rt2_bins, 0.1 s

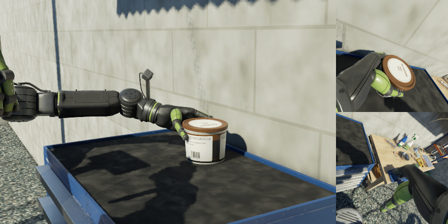R 354 66 241, 0 0 -100, 100 0 0, 96, tips 15 -12 123, 21 106 124, 4 106 125, -13 107 122, -28 104 102. L 532 643 68, 71 -58 -41, -63 -78 0, 96, tips 16 6 124, 21 -108 121, 5 -107 125, -12 -105 122, -28 -104 102. Camera 785 -401 335, -31 93 -19, 95 31 -2

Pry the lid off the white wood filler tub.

0 128 128 128 128 128 128 0 128 128 128 128 128 128 128 128 128 128 128 128 128 128 128 127 128 129 128 128 128 32 130 150 130 128 118 126 129 118 128 127 124 127 128 128 128
